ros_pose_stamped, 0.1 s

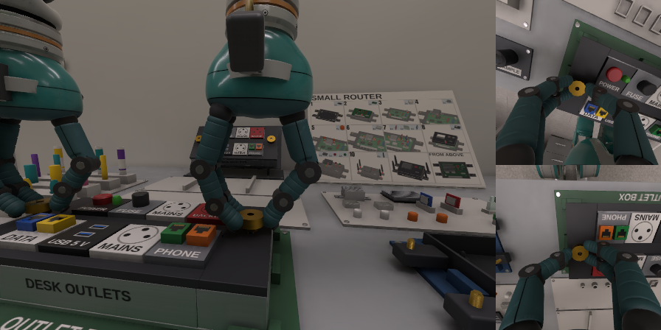R 364 25 62, -3 4 -100, -2 100 4, 15, tips 0 -17 145, 12 16 146, -12 16 146. L 374 261 62, 1 5 -100, 27 -96 -5, 15, tips 0 17 145, 12 -16 146, -12 -15 146. Base. Camera 184 10 134, 98 11 -16, 11 -99 0
right_pose: {position: {x: 0.3639, y: 0.0245, z: 0.0624}, orientation: {x: 0.009, y: -1.000, z: -0.018, w: 0.015}}
right_gripper: {position: 0.0154}
right_thumb: {thumb_x: 0.0000, thumb_y: -0.0166, thumb_z: 0.1451}
right_index: {index_x: 0.0115, index_y: 0.0158, index_z: 0.1460}
right_middle: {middle_x: -0.0115, middle_y: 0.0161, middle_z: 0.1461}
left_pose: {position: {x: 0.3745, y: 0.2609, z: 0.0619}, orientation: {x: -0.990, y: -0.136, z: -0.007, w: 0.026}}
left_gripper: {position: 0.0155}
left_thumb: {thumb_x: 0.0000, thumb_y: 0.0171, thumb_z: 0.1447}
left_index: {index_x: 0.0115, index_y: -0.0159, index_z: 0.1455}
left_middle: {middle_x: -0.0115, middle_y: -0.0151, middle_z: 0.1456}
base: {forward: 0.0000, left: 0.0000, turn_left: 0.000}

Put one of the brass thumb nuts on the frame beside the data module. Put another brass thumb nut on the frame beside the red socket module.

right_pose: {position: {x: 0.3631, y: 0.0257, z: 0.0618}, orientation: {x: -0.246, y: -0.969, z: -0.022, w: 0.006}}
right_gripper: {position: 0.0001}
right_thumb: {thumb_x: 0.0000, thumb_y: -0.0050, thumb_z: 0.1407}
right_index: {index_x: 0.0115, index_y: 0.0069, index_z: 0.1423}
right_middle: {middle_x: -0.0115, middle_y: 0.0080, middle_z: 0.1433}
left_pose: {position: {x: 0.3741, y: 0.2618, z: 0.0609}, orientation: {x: -0.992, y: 0.120, z: -0.018, w: 0.023}}
left_gripper: {position: 0.0009}
left_thumb: {thumb_x: 0.0000, thumb_y: 0.0063, thumb_z: 0.1402}
left_index: {index_x: 0.0115, index_y: -0.0074, index_z: 0.1426}
left_middle: {middle_x: -0.0115, middle_y: -0.0078, middle_z: 0.1434}
